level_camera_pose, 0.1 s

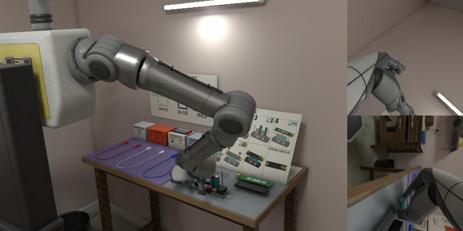R 9 646 1258, 18 64 75, -97 1 23, 14, tips 15 29 134, 16 72 136, 7 47 80, -11 44 71. L -431 53 1620, 92 -17 36, 39 36 -84, 104, tips 9 10 133, 25 -112 135, 7 -113 135, -11 -113 131. Base. Camera 662, -2 27 96, 100 6 0
R502662564518564575403501523014t500500500i500500500m500500500r500500500 L392513655592483536539536416104t500500500i500500500m500500500r500500500 B500500500

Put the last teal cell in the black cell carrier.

R502662565518564574403500523012t500502500i500497500
